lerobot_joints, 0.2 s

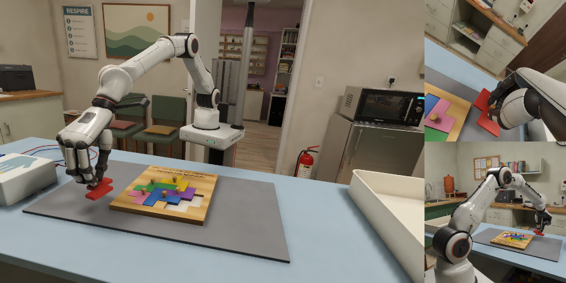R joints -3 41 75 5 31 -26, 828 89 93, 1 2 -100, 98 20 2, 3, tips 21 55 176, 34 82 178, 9 77 177, -14 58 87, -31 57 79. Torso joints 459. Base. Camera 1149 616 404, -84 -43 -32, -48 88 7
{"j1.pos": -3.2, "j2.pos": 40.8, "j3.pos": 75.4, "j4.pos": 5.3, "j5.pos": 31.5, "j6.pos": -25.7, "grip.pos": 3, "thumb_x.pos": 21.2, "thumb_y.pos": 54.8, "thumb_z.pos": 176.2, "index_x.pos": 34.2, "index_y.pos": 82.2, "index_z.pos": 177.9, "middle_x.pos": 8.7, "middle_y.pos": 76.8, "middle_z.pos": 177.2, "ring_x.pos": -13.8, "ring_y.pos": 58.3, "ring_z.pos": 87.0, "little_x.pos": -30.5, "little_y.pos": 56.8, "little_z.pos": 78.7, "t1.pos": 459.2, "forward.pos": 0.0, "left.pos": 0.0, "turn_left.pos": 0.0}

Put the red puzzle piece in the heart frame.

{"j1.pos": -6.0, "j2.pos": 38.7, "j3.pos": 78.9, "j4.pos": -5.9, "j5.pos": 28.7, "j6.pos": -7.3, "grip.pos": 0, "thumb_x.pos": 21.9, "thumb_y.pos": 57.8, "thumb_z.pos": 175.5, "index_x.pos": 33.6, "index_y.pos": 79.8, "index_z.pos": 177.1, "middle_x.pos": 8.7, "middle_y.pos": 76.9, "middle_z.pos": 177.1, "ring_x.pos": -13.9, "ring_y.pos": 58.5, "ring_z.pos": 86.7, "little_x.pos": -29.8, "little_y.pos": 56.5, "little_z.pos": 79.1, "t1.pos": 459.2, "forward.pos": 0.0, "left.pos": -0.1, "turn_left.pos": 0.0}
